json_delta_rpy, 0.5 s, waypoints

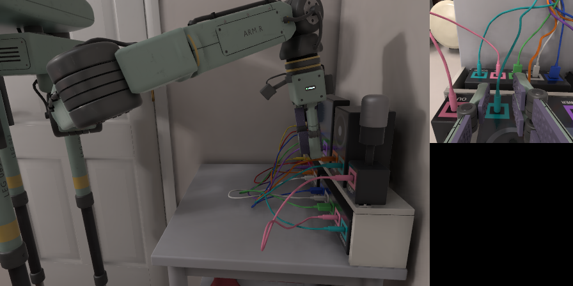R 777 -71 193, 16 0 -99, -3 100 0, 27. Base. Camera 659 -620 350, -14 96 -26, 99 13 -4

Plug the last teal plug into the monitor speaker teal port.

{"arm": {"position": {"x": -43.4, "y": 25.9, "z": 24.3}, "rotation": {"roll": 0.0, "pitch": 1.4, "yaw": -0.2}}}
